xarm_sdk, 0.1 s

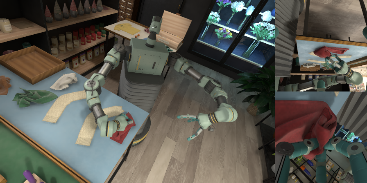R 476 -139 60, -64 57 -52, -38 34 86, 6, tips 0 -12 145, 9 6 144, -8 5 144. L 564 208 147, -22 -57 -79, 95 6 -30, 142, tips 0 82 147, 71 -41 146, -71 -41 147. Base. Camera 1064 -312 857, -72 22 -66, 11 97 21
right.set_servo_cartesian([475.9, -139.2, 60.3, 121.0, 0.1, -131.8])
right.set_gripper_position(35)
right.move_thumb(0.0, -12.0, 145.0)
right.move_index(9.0, 6.1, 143.9)
right.move_middle(-8.4, 5.0, 143.9)
left.set_servo_cartesian([563.9, 208.3, 147.3, -159.0, 32.0, 105.0])
left.set_gripper_position(850)
left.move_thumb(0.0, 81.7, 146.9)
left.move_index(71.2, -41.1, 146.1)
left.move_middle(-71.1, -41.0, 146.6)
base.move(0.0, 0.0, 0.0)

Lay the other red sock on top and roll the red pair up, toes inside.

right.set_servo_cartesian([480.9, -142.5, 57.6, 123.1, -0.1, -129.8])
right.set_gripper_position(0)
right.move_thumb(0.0, -4.9, 141.7)
right.move_index(0.8, 1.1, 138.8)
right.move_middle(0.1, -0.3, 138.8)
base.move(0.0, 0.1, 0.0)
